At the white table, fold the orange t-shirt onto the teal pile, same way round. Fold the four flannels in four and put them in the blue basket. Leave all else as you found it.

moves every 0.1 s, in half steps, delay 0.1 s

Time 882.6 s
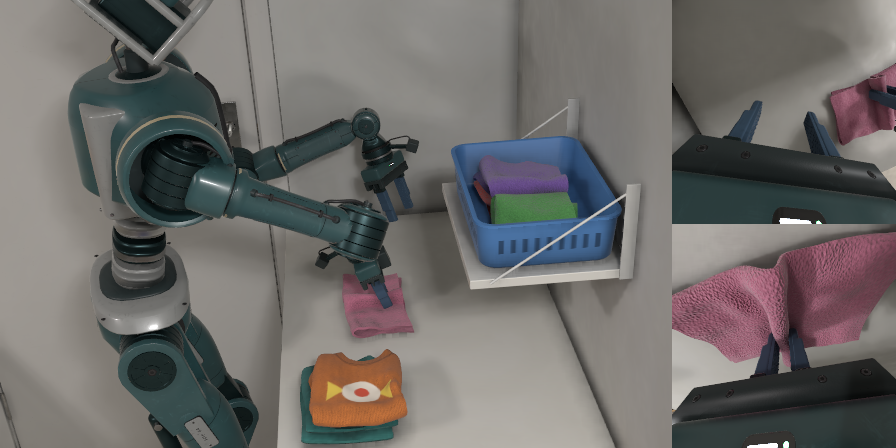C529 R506772654534594503493499600012e494689584 L519748707531593480445500417060e430718714

R500508498500500500494
R500508498500500500494
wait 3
R498494496498502502500
R498478496498502504500
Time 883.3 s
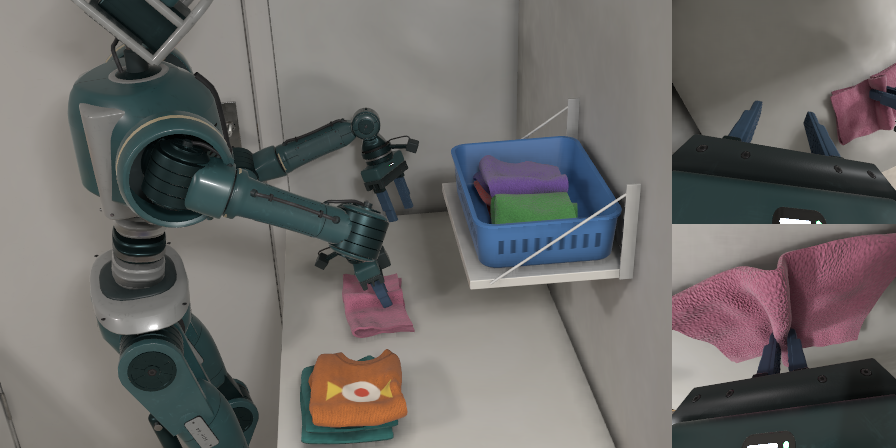C529 R506772654534594503493499600011e494689584 L519748707531593480445500417060e430718714

R500458496497500506500
R500442496497500506500 L500500500
R500434498499500508500
R500432498499500508500
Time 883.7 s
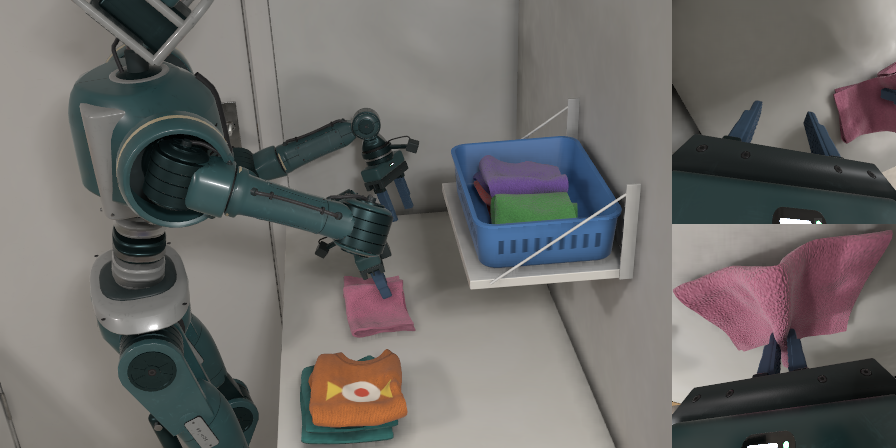C529 R506762653531595502493500600010e497684582 L519748707531593480445500417060e430718714

R502434496499500508500
R500434498499500510500
R502434498499500510500
R502436498497500510500
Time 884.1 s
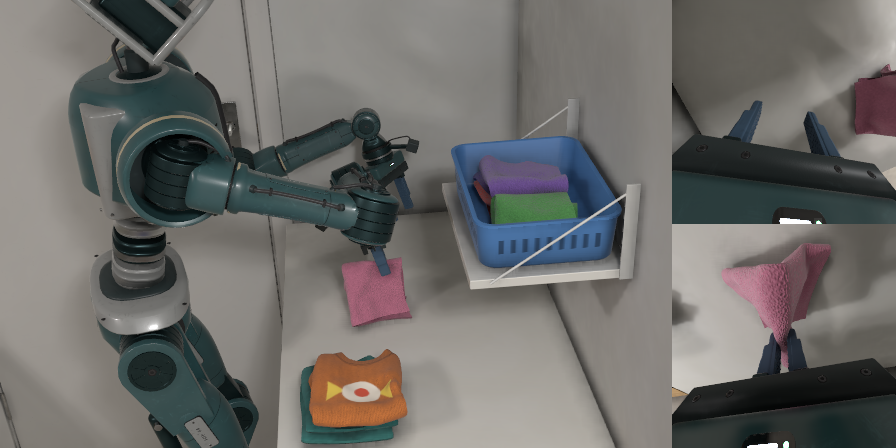C529 R506747653524597502493500600010e500677579 L519748707531593480445500417060e430718714

R502448498
R500462498500500504500
R500482498
R502492498500500502500
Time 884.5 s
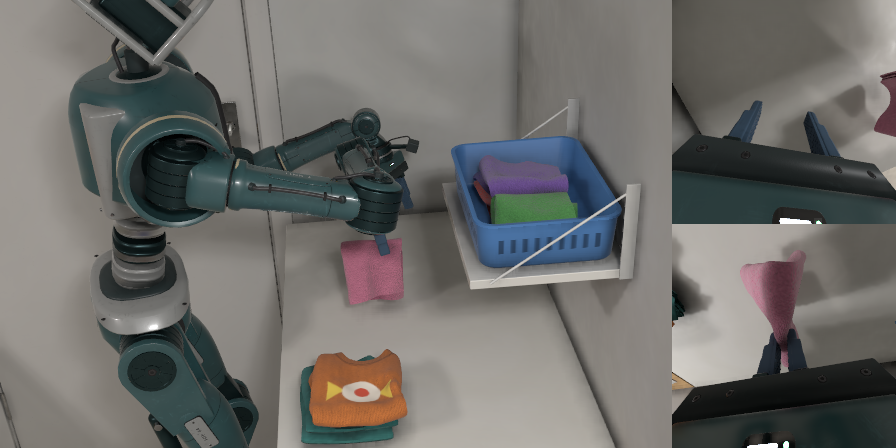C529 R506738652521598501493500600010e501673578 L519748707531593480445500417060e430718714

R500500500
hold
hold
hold
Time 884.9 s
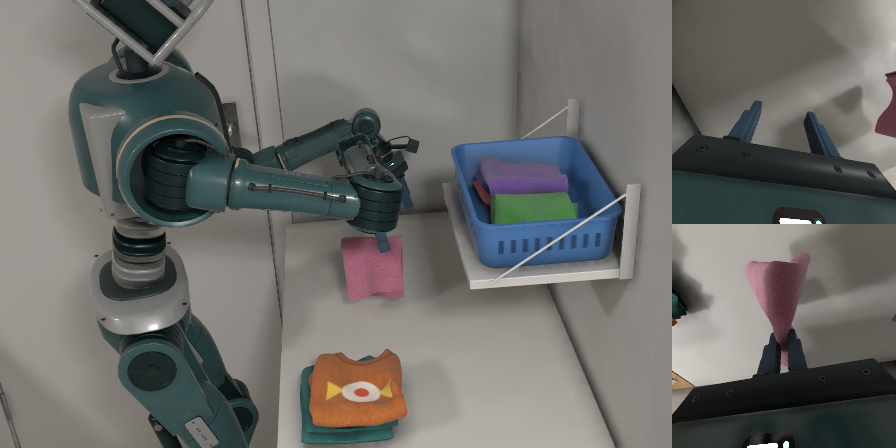C529 R506738652520598501493501600010e501673578 L519748707531593480445500417060e430718714

hold
hold
hold
hold
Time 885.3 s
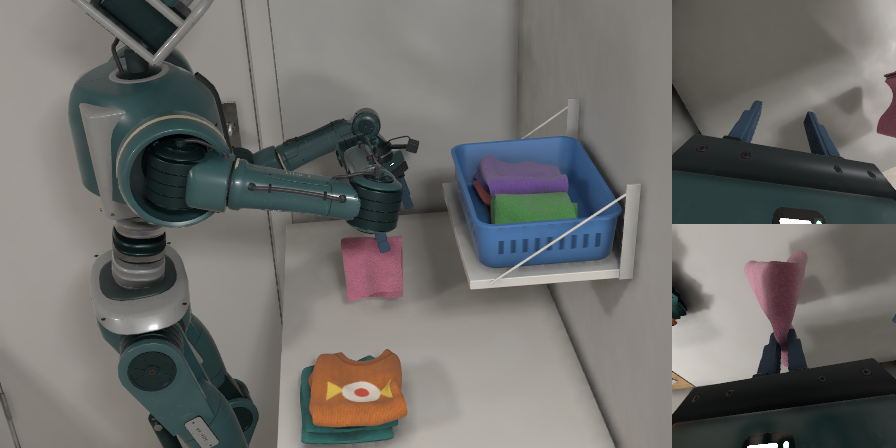C529 R506738652520598501493501600010e501673578 L519748707531593480445500417060e430718714

hold
hold
R507488485494500495500
R513472469491498491500
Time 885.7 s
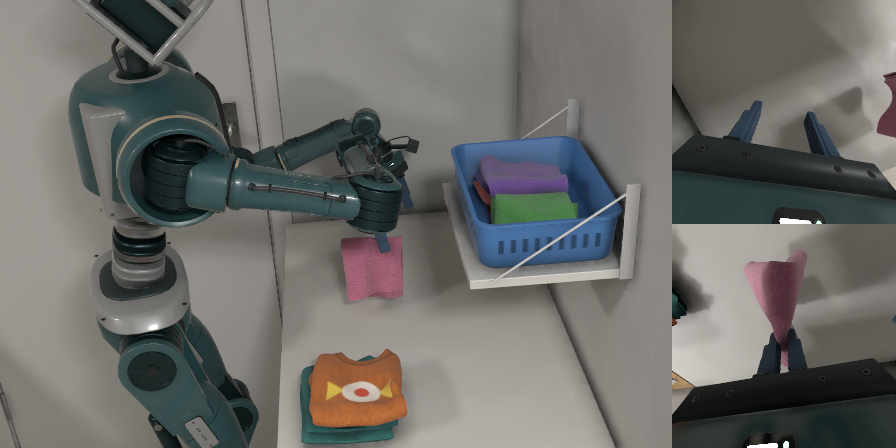C529 R506738652520598500493501600010e501672578 L519748707531593480445500417060e430718714

R520454450483498484500
R524442436480498480500
R528436426476498478500e508442473
R527436424476498480500e504446472
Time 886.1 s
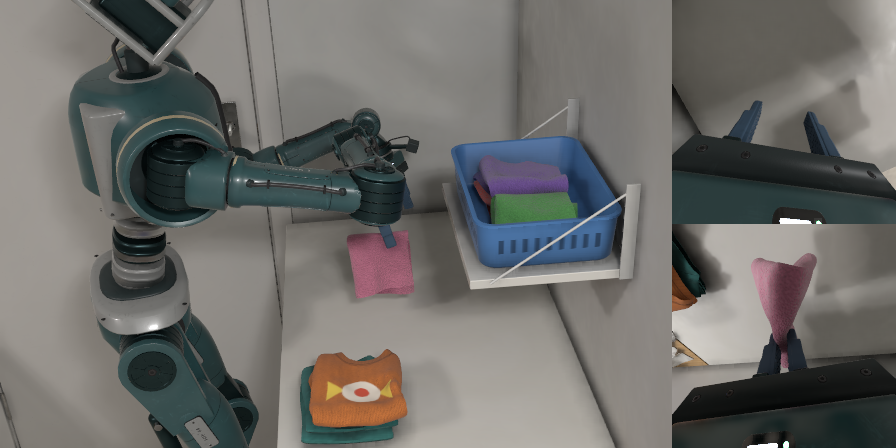C529 R511726639534593488493516598010e503663572 L519748707531593480445500417060e430718714

R525438424474498480500e502450472
R523438424474498478500e499450470 Le501500494
R519440421474498478500e496430474
R515438421476498478500e492408473
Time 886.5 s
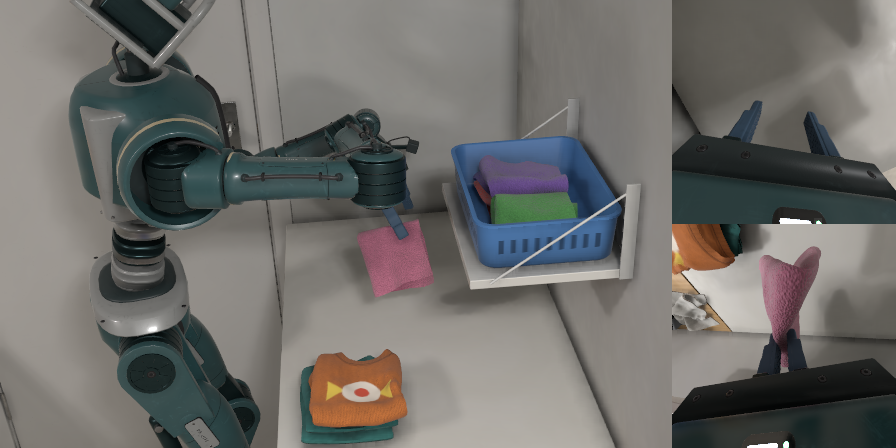C529 R516715625546585475494531595010e503651566 L519748708531593480445500417060e430718713

R509446418481500484500e486424459
R505446418489500491500e477432440
R501454416496502498500e468444425
R499456416e463462412
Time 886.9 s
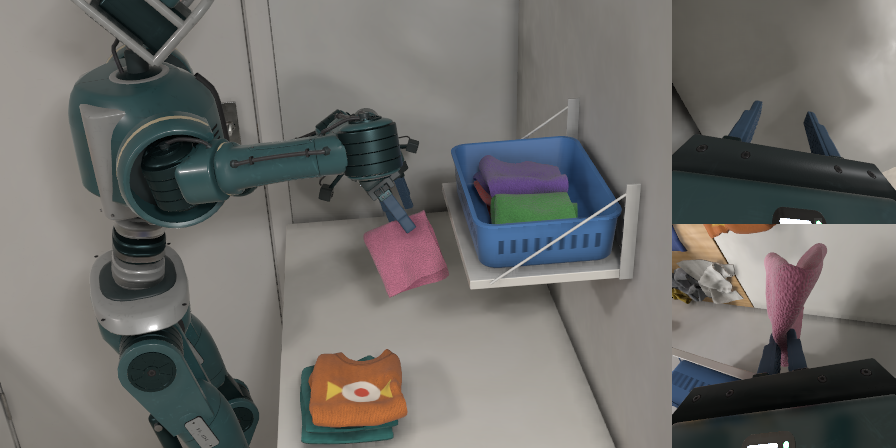C529 R518702606555577467497541591010e498637554 L519748707531593480445500417060e430718713

R499460416e456478404
R501462414500502500500
R499464414
R500464412502502500500
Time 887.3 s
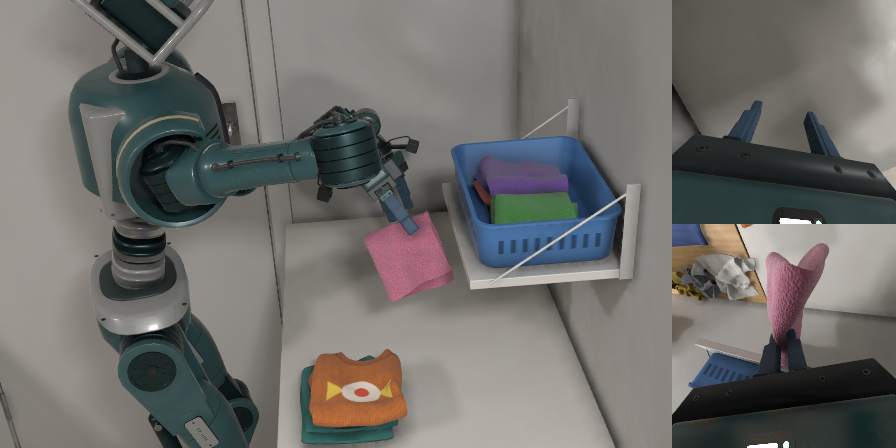C529 R518694588554577467498541591010e488634533 L519748707531593480445500417060e430718713

R498466411
R498466411500502502500
R497466413500504502500
R499464414
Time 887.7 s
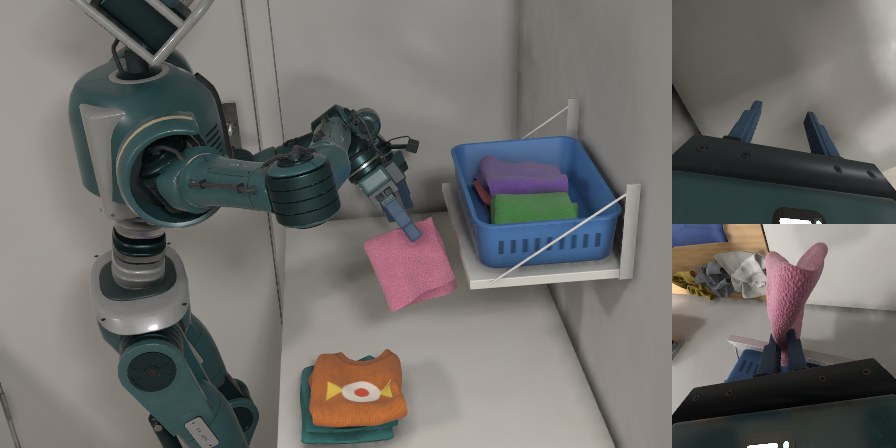C529 R517688572553578467498540592010e471639515 L519748707531593480445500417060e430718713

R499464414500502500500
R499462414500502500500
R499458416
R499454416500502500500
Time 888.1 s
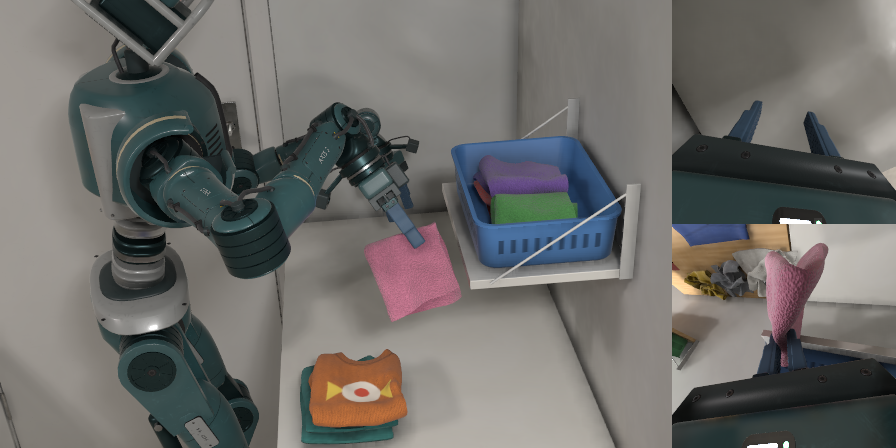C529 R517680554552579468499539592010e455649504 L519748707531593480445500417060e430718713

R499452420502502500500
R501446424502504500500
R506438432504504500500
R515434441506504501500
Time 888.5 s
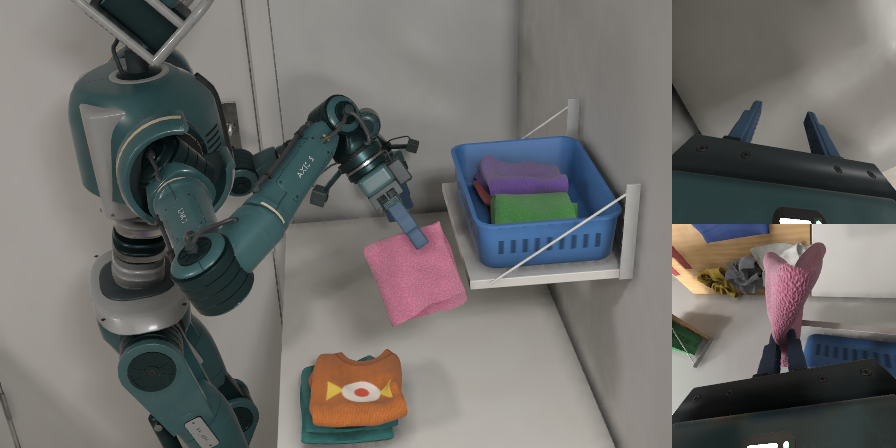C529 R518668536551580469500536593010e446656501 L519748707531593480445500417060e430718713

R531430448508504499500
R542432455508502497500
R555436465510502497500
R567446474508504499500
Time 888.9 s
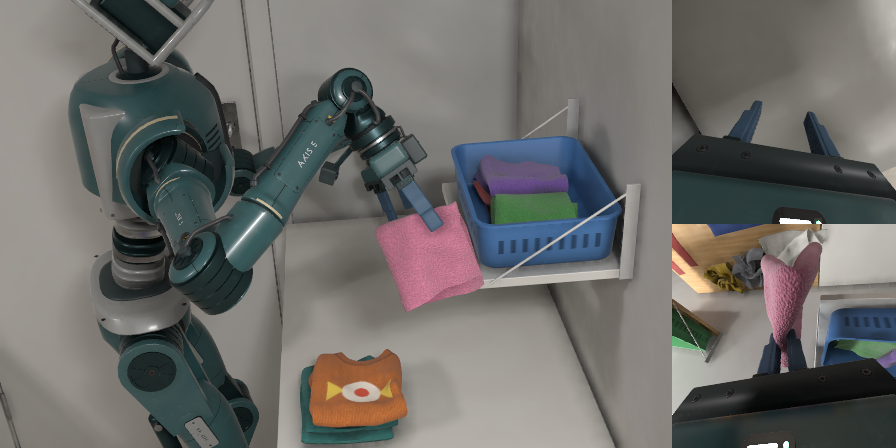C529 R524656528551581473502531595010e449652502 L519748707531593480445500417060e430718713

R576466484498506504500
R581488493483506509500e554438529
R584498499475508514500e563434540
R588496502473508514500e572434552
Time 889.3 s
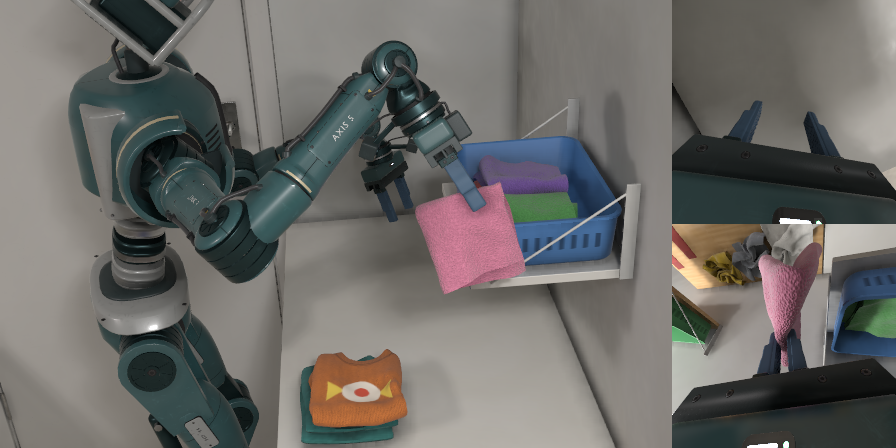C529 R542650524545582465504537593010e461639508 L519748707531593480445500417060e430718713

R590502508473506516500e575444563
R587500512473506514500
R571500514479504510500
R553500513485502507500
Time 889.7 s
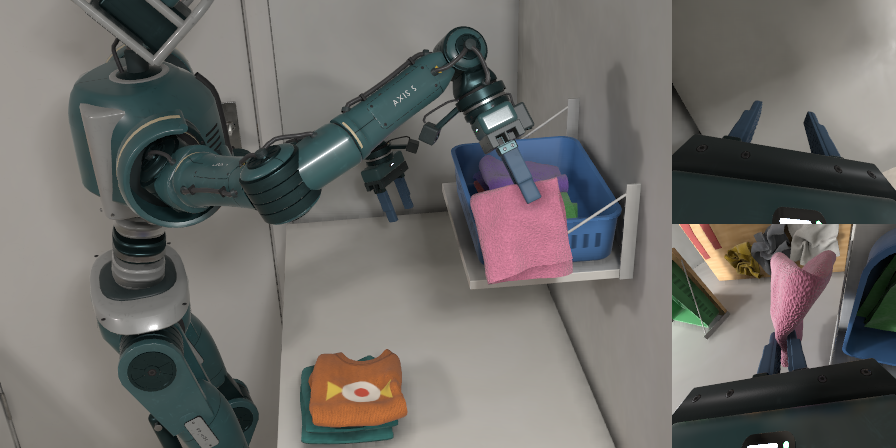C529 R558650526535579450504552586010e476629522 L519748707531593480445500417060e430718713

R528502506
R510502503496500500500
hold
hold
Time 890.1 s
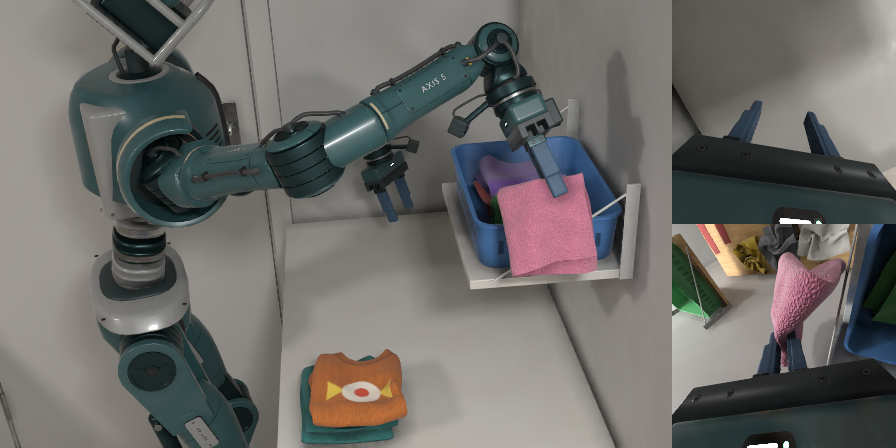C529 R563650527534578447503556583010e479628526 L519748707531593480445500417060e430718713

R500500500
hold
hold
hold
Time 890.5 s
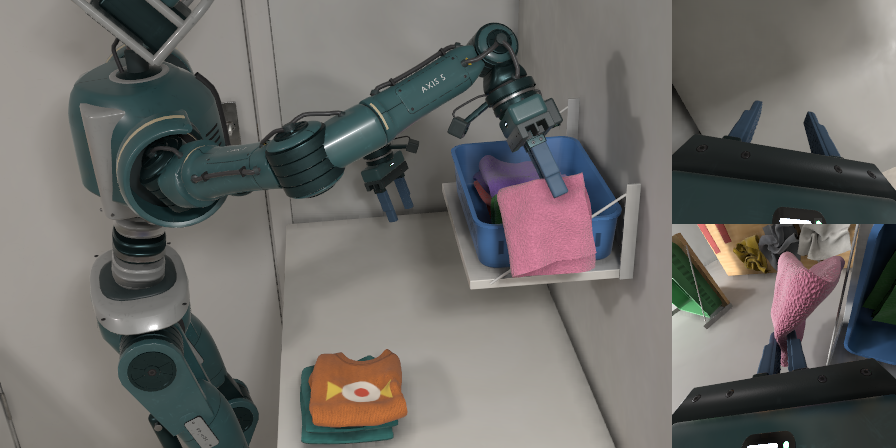C529 R563650527534578447503556583010e479628526 L519748707531593480445500417060e430718713

hold
hold
hold
hold
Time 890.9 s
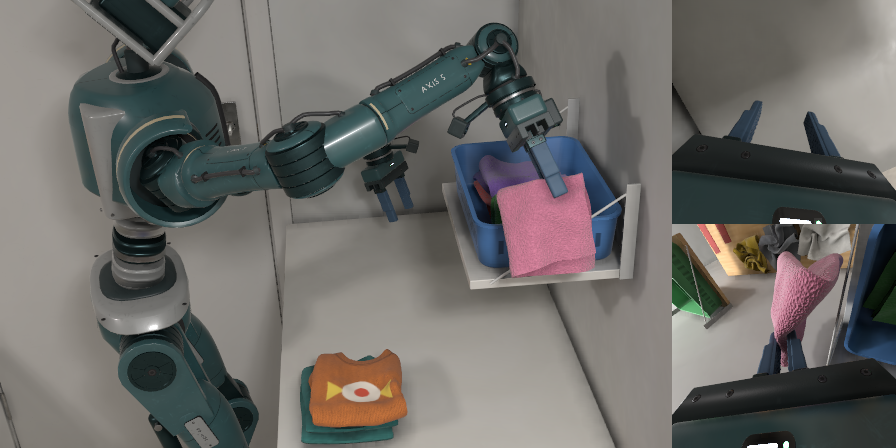C529 R563650527534578447503556583010e479628526 L519748707531593480445500417060e430718713

hold
hold
hold
hold
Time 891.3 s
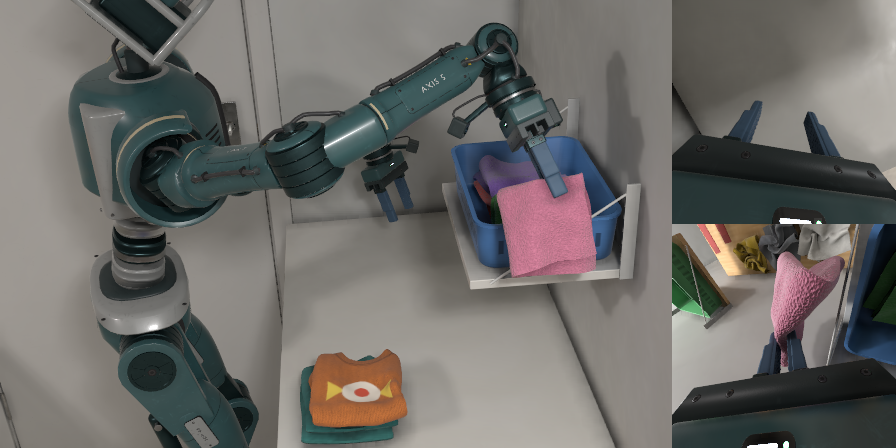C529 R563650527534578447503556583010e479628526 L519748707531593480445500417060e430718713

hold
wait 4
R501502510498502500500
R504504520496502502500
R507508533496502504500
